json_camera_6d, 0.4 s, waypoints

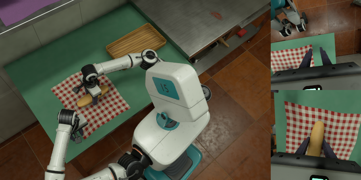R -240 47 1302, -12 49 86, -61 -73 33, 55. L -285 225 1164, -7 45 89, -79 52 -33, 35. Base. Camera 1235, 7 -45 -89
{"right": {"position": [-0.240, 0.047, 1.302], "rotation": [-0.787, 0.483, -0.384, -0.605, -0.726, 0.326], "gripper": 0.055}, "left": {"position": [-0.285, 0.225, 1.164], "rotation": [0.607, 0.726, -0.322, -0.791, 0.517, -0.327], "gripper": 0.035}, "base": [0.000, 0.000, 0.000]}

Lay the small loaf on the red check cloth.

{"right": {"position": [-0.250, 0.062, 1.315], "rotation": [-0.787, 0.482, -0.385, -0.605, -0.727, 0.326], "gripper": 0.053}, "left": {"position": [-0.285, 0.224, 1.164], "rotation": [0.607, 0.726, -0.322, -0.791, 0.517, -0.326], "gripper": 0.035}, "base": [0.000, 0.000, 0.000]}
